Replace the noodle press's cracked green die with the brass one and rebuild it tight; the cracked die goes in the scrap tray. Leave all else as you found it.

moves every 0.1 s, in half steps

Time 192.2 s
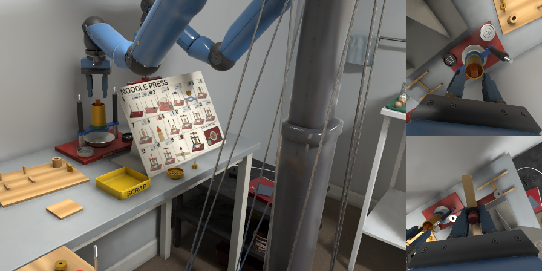C522 R452587623489598518585500553027e522564579 L416606581500600500401500489039e465558519

L500500500
L500510500
L500522500
L500528500
L500526500500498500500
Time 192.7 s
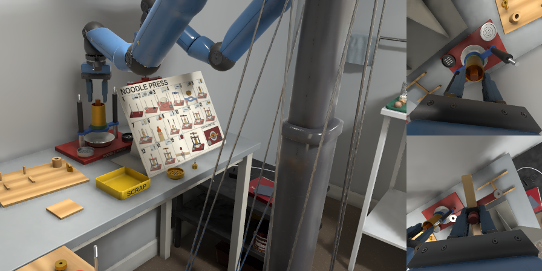C522 R452587623489598518585500553027e522564579 L416611582500600500401500489039e465558519

L500514500
hold
hold
L502498499500500500461
hold
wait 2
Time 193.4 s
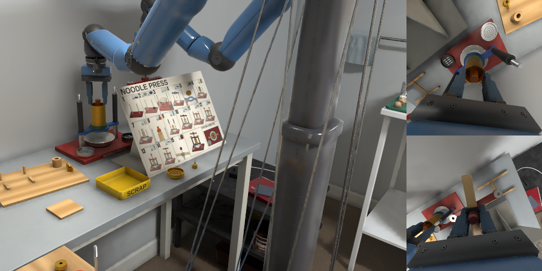C522 R452587623489598518585500553027e522564579 L416612582500600500401500488032e465558519

hold
hold
hold
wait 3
L502488499
L502474499
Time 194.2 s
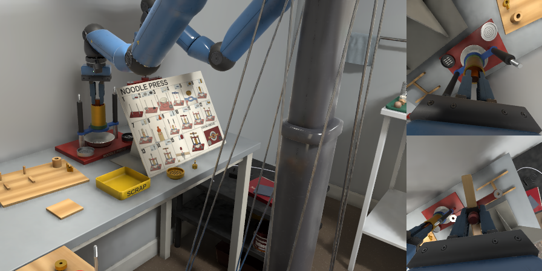C522 R452587623489598518585500553027e522564579 L416612582500600500401500488017e465558519

L501452497
L501438490
L499452454
L499478415
L500508396
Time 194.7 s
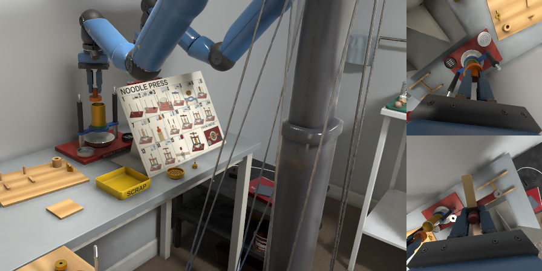C522 R452587624489598517585500553027e522564579 L416600573500600500401500488017e466562513

L499530394
L498552402
L500566412
L500572417
L499572419
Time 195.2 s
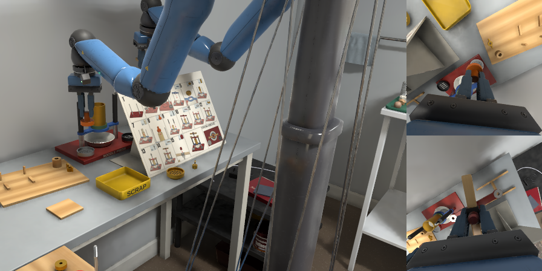C522 R452587623489598518585500553027e522564579 L415615546500600500401500488017e474574495

L499572419
L500572417
L500572417
L500570421
L500566437498502501500
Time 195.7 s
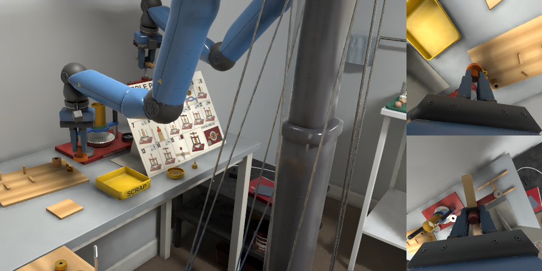C522 R452587623489598518585500553027e522564579 L415635524501600500401501488017e483579482

L501558458
L500540479
L500524493
L500512500
L500504500501500502521
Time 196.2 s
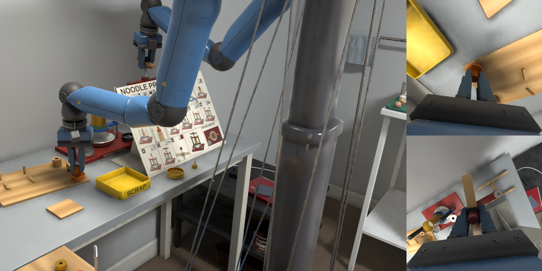C522 R452587623489598518585500553027e522564579 L415646518500600499401500489017e485580480

hold
L502500499
hold
hold
hold
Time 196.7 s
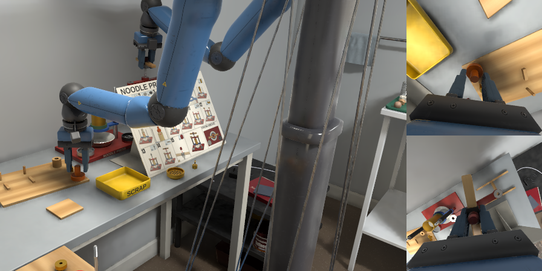C522 R452587623489598518585500553027e522564579 L415646518499600500401499489038e485580479

hold
hold
L499474510500500500534
L494452525
L484442551
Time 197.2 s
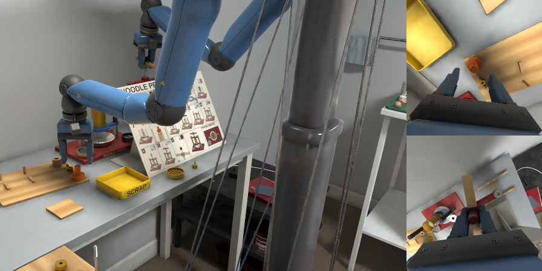C522 R452587623489598518585500553027e522564579 L414641521499600500401499489066e484579481

L477442576
L474440590
L474442590
L475442589
L475440589
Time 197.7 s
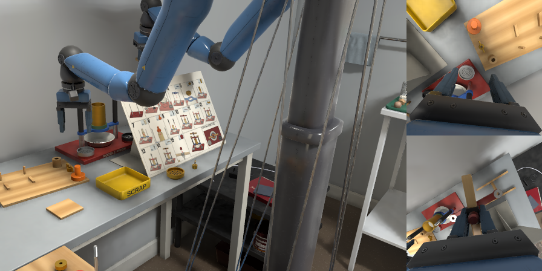C522 R452587623489598518585500553027e522564579 L406623547500600499401499489072e470572495

L475440589
L477440588
L480442588
L490448589502498499500
L525470583
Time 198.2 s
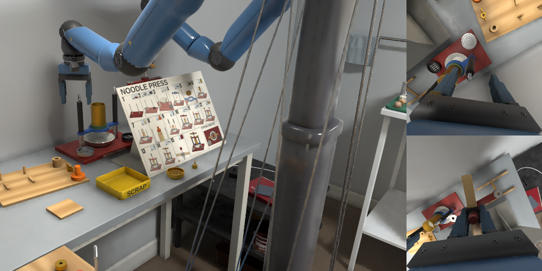C522 R452587623489598518585500553027e522564579 L402608572500600500401500488072e458557513

L561494569
L572508548
L562512531
L536508514
hold
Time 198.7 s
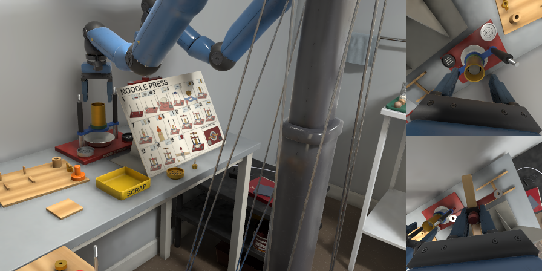C522 R452587623489598518585500553027e522564579 L416610582500600500401500488072e465558519

hold
hold
hold
hold
hold
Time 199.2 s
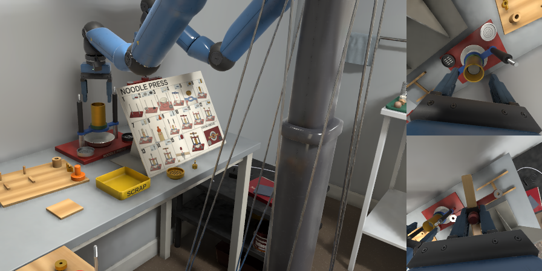C522 R452587623489598518585500553027e522564579 L416610582500600500401500488072e465558519

hold
hold
L502510499
L502520499
L503536501
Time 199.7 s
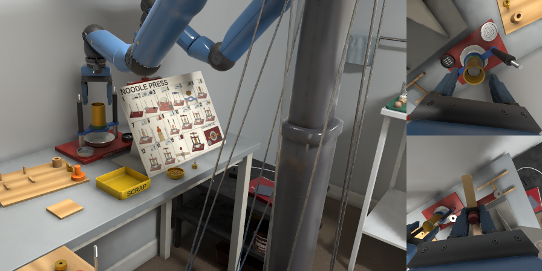C522 R452587623489598518585500553027e522564579 L416614582500600500401500488072e465558518

L503546501
L503538501
L503524501
L500510500
hold
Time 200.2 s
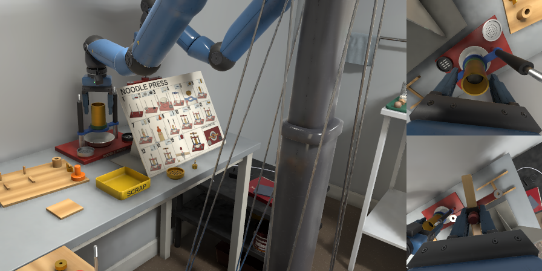C522 R452587623489598518585500553027e522564579 L416622582500600500401500488072e465558519

hold
L502498499500500500460
L502500499500500500460
L502500499500500500460
hold
L502498499500500500460
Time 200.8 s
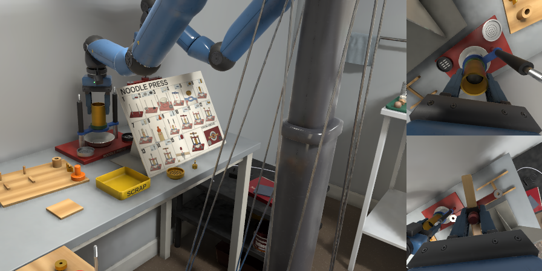C522 R452587623489598518585500553027e522564579 L416622582500600500401500488051e465558519

L502498499500502500460
L500498500500502500490
L500498500500500500490
L502498499500500500490
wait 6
L502496499
hold
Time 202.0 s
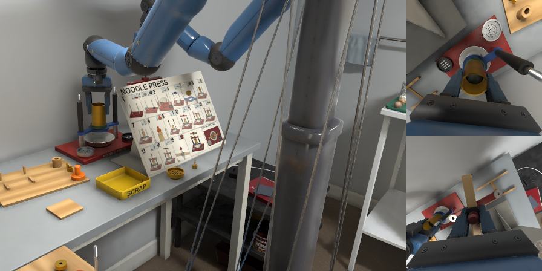C522 R452587623489598518585500553027e522564579 L416622582500600500401500489051e465558519

hold
L500486500
L502472499
L502450499
L502430499
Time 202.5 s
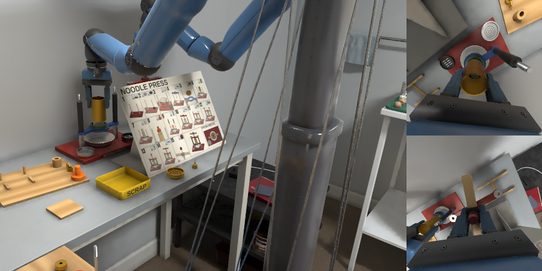C522 R452587623489598518585500553027e522564579 L416614582500600500401500489051e465558518

L503420494
L509422481
L521452448500498500500
L525492416
L512528402498500501500
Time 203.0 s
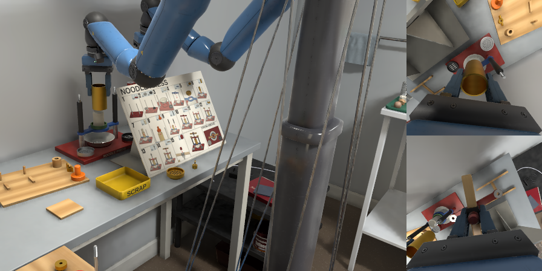C522 R452587623489598518585500553027e522564579 L420603569500600500401500488050e468564511

L495550404
L487564410
L487570418
L497574423500500500500
L512578428
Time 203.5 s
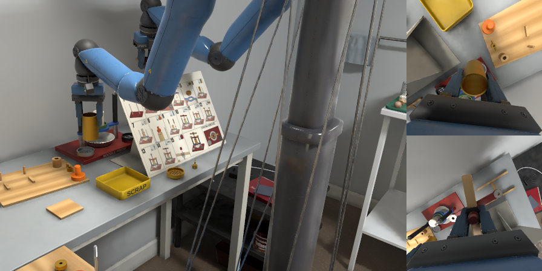C522 R451587623489598518585500553027e522564579 L418622546500600500401500488050e476575494

L525578439
L532574451
L524564470
L512552488
L503536498
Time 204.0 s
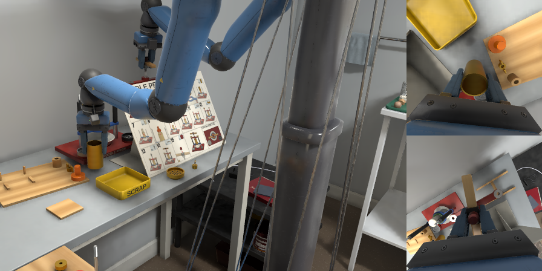C522 R452587623489598518585500553027e522564579 L423641537500600500401500488050e484579485

L500522500
L500510500
L502504499500500500522
hold
hold
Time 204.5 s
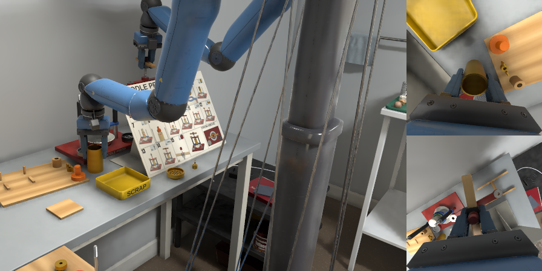C522 R452587623489598518585500553027e522564579 L423643537500600500401500488050e484579485

hold
hold
hold
hold
hold
L500484500
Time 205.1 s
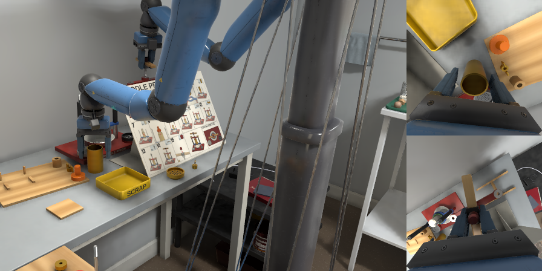C522 R452587623489598518585500553027e522564579 L423643537500600500401500488072e484579485

L500464500
L498436501
L494416506500502500479
L478414526499502498500
L468422549
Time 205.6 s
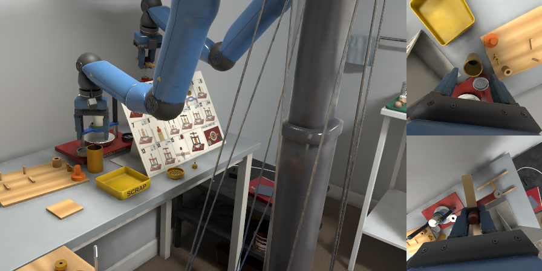C522 R452587623489598518585500553027e522564579 L421626540500600500401500489065e481578488

L479442575500504500500
L500464595501506502500
L518478603501502502500
L524486604500496500500
L506494601500494500500
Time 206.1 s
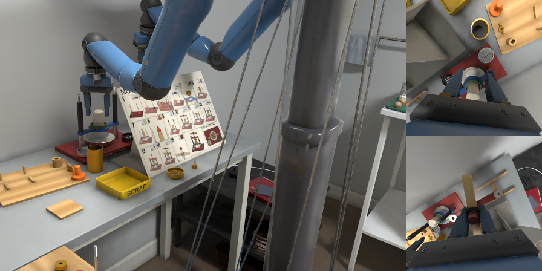C522 R452587623489598518585500553027e522564579 L421616565500600499400500490051e472569505

L483500593
L476502570502498499500
L478502541
L487500517
L498498504
